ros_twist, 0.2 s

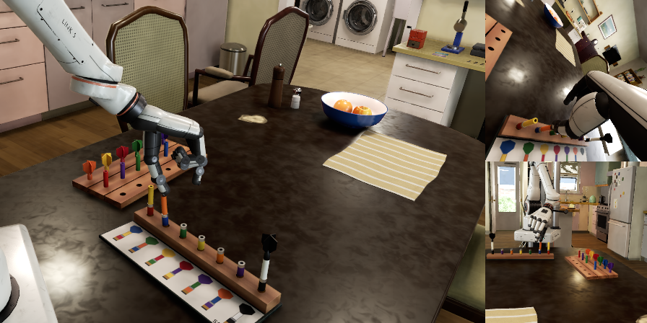R 504 182 140, 14 -26 -96, 99 4 13, 32, tips 28 27 178, 22 100 178, 9 62 105, -14 57 94, -30 56 84. Camera 102 -638 659, 50 74 -45, 85 -51 11

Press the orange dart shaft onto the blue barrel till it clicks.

twist: {linear: {x: 0.000, y: 0.000, z: 0.000}, angular: {x: 0.00, y: 0.00, z: 0.00}}
gripper: {position: 0.031}
thumb: {thumb_x: -0.017, thumb_y: 0.015, thumb_z: 0.000}
index: {index_x: 0.000, index_y: 0.000, index_z: 0.000}
middle: {middle_x: 0.000, middle_y: 0.000, middle_z: 0.000}
ring: {ring_x: 0.000, ring_y: 0.000, ring_z: 0.000}
little: {little_x: 0.000, little_y: 0.000, little_z: 0.000}
